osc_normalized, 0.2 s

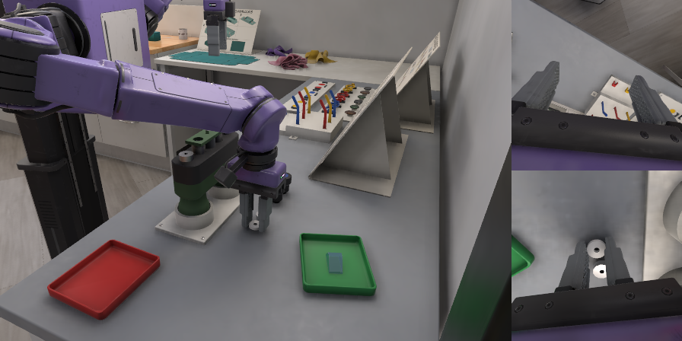R 495 -343 870, 0 0 -100, -95 32 0, 24. L 345 98 1114, 0 0 -100, 0 100 0, 94. Base. Camera 546 -909 1269, -8 89 -46, 99 10 2

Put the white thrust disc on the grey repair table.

[-0.002, 0.000, -0.003, 0.000, 0.000, 0.000, 0.61, 0.000, 0.000, 0.000, 0.000, 0.000, 0.000, -1.00, 0.000, 0.000, 0.000]
